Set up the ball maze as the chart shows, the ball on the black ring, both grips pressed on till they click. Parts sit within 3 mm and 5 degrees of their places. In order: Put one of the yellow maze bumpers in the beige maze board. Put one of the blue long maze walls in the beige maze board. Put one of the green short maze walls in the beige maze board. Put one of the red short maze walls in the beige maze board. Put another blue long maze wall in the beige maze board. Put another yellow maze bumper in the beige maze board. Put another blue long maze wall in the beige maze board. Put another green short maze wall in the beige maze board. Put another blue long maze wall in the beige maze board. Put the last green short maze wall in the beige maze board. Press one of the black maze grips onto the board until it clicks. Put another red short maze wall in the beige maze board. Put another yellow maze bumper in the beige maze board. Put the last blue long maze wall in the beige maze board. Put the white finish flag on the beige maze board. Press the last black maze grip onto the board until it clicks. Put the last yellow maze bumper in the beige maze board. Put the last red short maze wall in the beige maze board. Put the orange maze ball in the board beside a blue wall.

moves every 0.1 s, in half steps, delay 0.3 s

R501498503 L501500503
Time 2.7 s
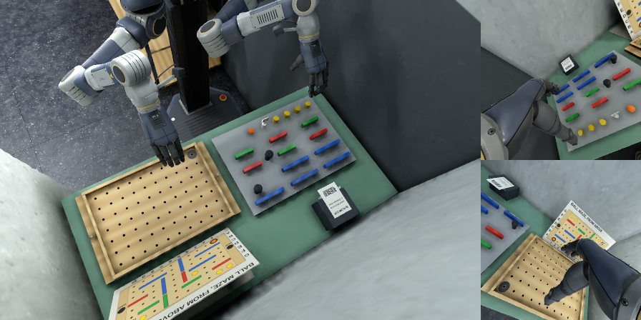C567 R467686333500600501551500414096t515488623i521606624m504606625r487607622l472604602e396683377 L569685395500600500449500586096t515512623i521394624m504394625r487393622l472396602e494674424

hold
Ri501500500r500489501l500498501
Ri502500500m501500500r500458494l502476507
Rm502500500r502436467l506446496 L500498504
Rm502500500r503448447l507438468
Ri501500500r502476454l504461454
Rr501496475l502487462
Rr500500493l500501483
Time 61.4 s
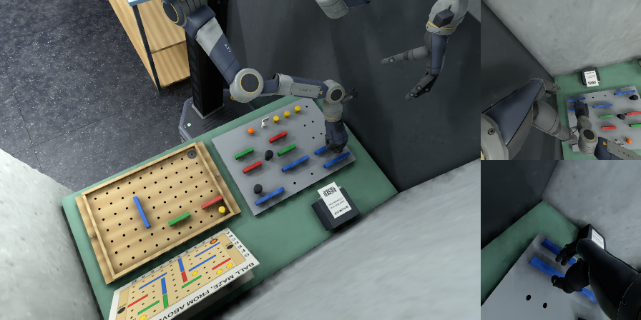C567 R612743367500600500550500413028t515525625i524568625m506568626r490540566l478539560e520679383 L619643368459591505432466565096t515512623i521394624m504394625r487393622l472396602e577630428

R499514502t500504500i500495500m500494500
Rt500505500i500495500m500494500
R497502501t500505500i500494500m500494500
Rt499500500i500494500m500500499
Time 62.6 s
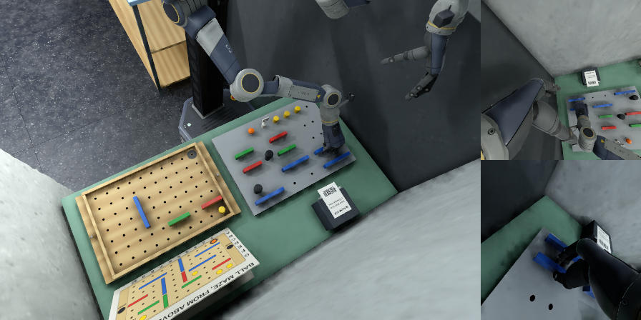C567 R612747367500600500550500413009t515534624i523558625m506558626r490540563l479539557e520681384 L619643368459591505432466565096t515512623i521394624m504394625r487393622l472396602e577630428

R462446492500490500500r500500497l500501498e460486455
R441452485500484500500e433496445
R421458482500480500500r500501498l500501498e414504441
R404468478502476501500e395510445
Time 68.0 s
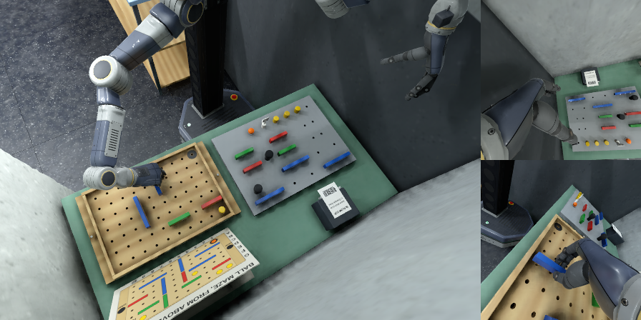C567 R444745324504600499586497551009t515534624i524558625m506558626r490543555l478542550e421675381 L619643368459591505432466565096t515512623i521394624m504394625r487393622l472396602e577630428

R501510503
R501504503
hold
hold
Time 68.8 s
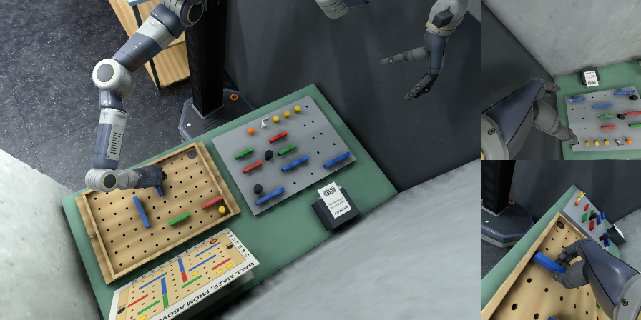C567 R444748324504600499586497551009t515534625i524558625m506558626r490543555l478542550e422676380 L619643368459591505432466565096t515512623i521394624m504394625r487393622l472396602e577630428

R501490503t500497500i500503500m500503500
R501480503t500496500i500504500m500504500
R503466507500502500500t500490500i500511500m500512500r500498504l500499504e484482506
R510454511t500490499i500512500m500513499r500499503l500499503
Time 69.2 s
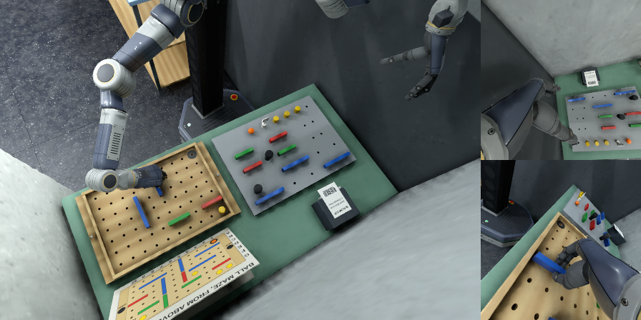C567 R444748324504600499586497551014t515531625i524560625m506560626r490543555l478542550e422676380 L619643368459591505432466565096t515512623i521394624m504394625r487393622l472396602e577630428

R531448522500504500500r500498507l501498506
R552448534500508500500r500499504l501499503
R570456546500512500500t500499500m500501500e468500541
R582466554500514500500r500500502l500500502e474506540
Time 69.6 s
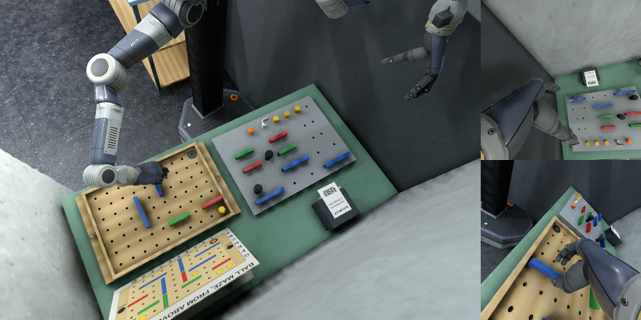C567 R448739326504600499587497549036t515521624i524572625m506572625r490542559l478540554e417673384 L619643368459591505432466565096t515512623i521394624m504394625r487393622l472396602e577630428

R589474558500514500500r500500502e481512536
R590482559500516500500e489516528
R591488557501516498500r500500502l500500502e493516522
R592490560501514498500r500500502e497516515
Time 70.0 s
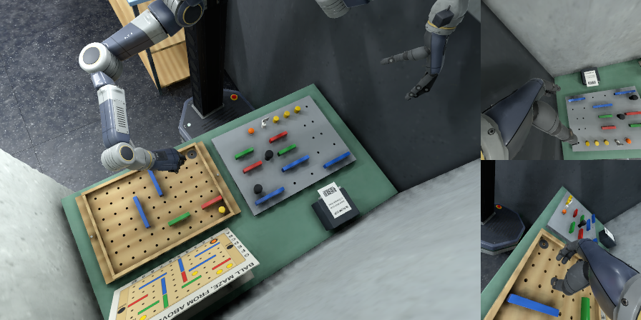C567 R464731337503600498591498541038t515520624i524573625m506574625r490541563l478539557e411674393 L619643368459591505432466565096t515512623i521394624m504394625r487393622l472396602e577630428

R590494559500514500500e502514508
R590496559500516500500l501500501e506514502
R592498560501516498500e510514495
R590498559501514498500e514512485
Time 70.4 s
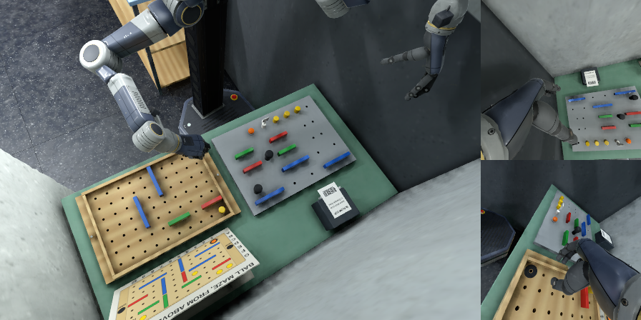C567 R484729349502600498595499530038t515520624i524573625m506574625r490541566l478539559e410677397 L619643368459591505432466565096t515512623i521394624m504394625r487393622l472396602e577630428

R590498559500514500500e520512477
R590498559500516500500e528512468
R590498559500516500500e535512461
R590498559500516500500e544516455
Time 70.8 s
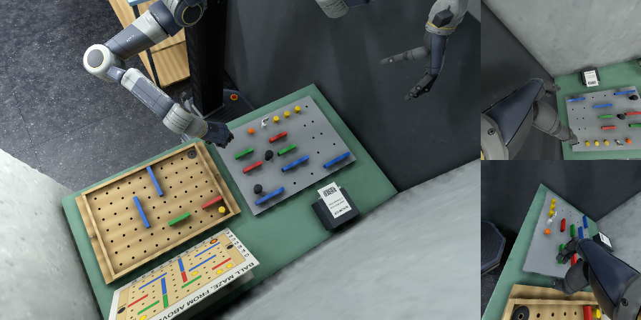C567 R504729361501600499598499519038t515520624i524573625m506574625r490541566l479539560e413679394 L619643368459591505432466565096t515512623i521394624m504394625r487393622l472396602e577630428

R592498560501516498500e555522452
R590498559501516498500
R590498559500514500500
R590498559500514500500
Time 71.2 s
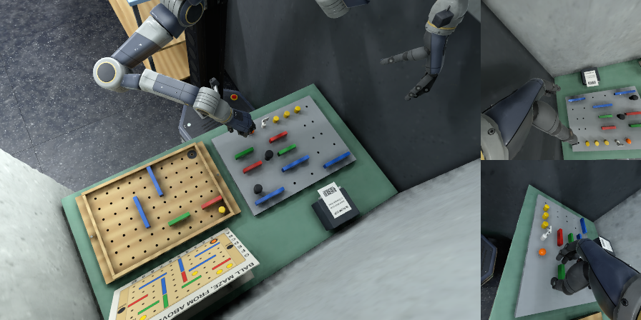C567 R524729374501600499600499507038t515520624i524573625m506574625r490541566l479539560e422683384 L619643368459591505432466565096t515512623i521394624m504394625r487393622l472396602e577630428

R590498559500516500500
R591498557500516500500
R590498559500516500500
R590500559499516497500
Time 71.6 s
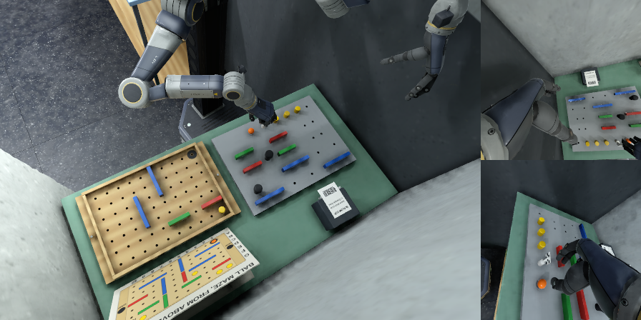C567 R544729386500600499600500496038t515520624i524573625m506574625r490541566l479539560e442691375 L619643368459591505432466565096t515512623i521394624m504394625r487393622l472396602e577630428

R590502559499516497500e618518498
R589506558500516500500e618508503
R585516556500514500500e610506515
R579528554500512500500e593508525
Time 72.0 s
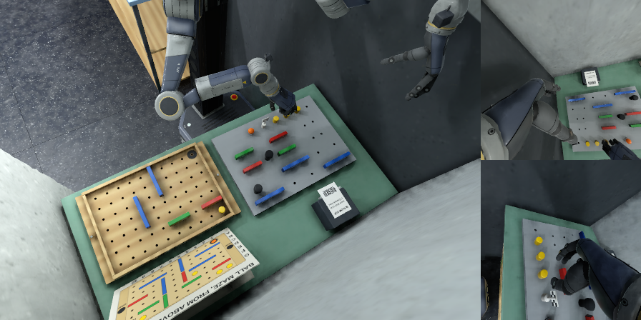C567 R564730399500600500599500484038t515520624i524573625m506574625r490541566l479539560e468697373 L619643368459591505432466565096t515512623i521394624m504394625r487393622l472396602e577630428

R557538540501510498500e563510524
R534542525499506497500
R516534513
R504524505
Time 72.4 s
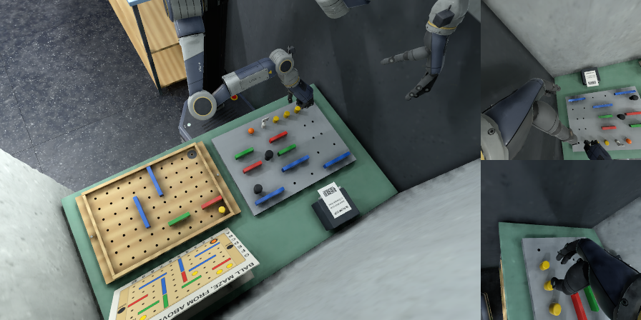C567 R581735409499600500597501475038t515520624i524573625m506574625r490541566l479539560e488699377 L619643368459591505432466565096t515512623i521394624m504394625r487393622l472396602e577630428

R500514500
hold
hold
hold
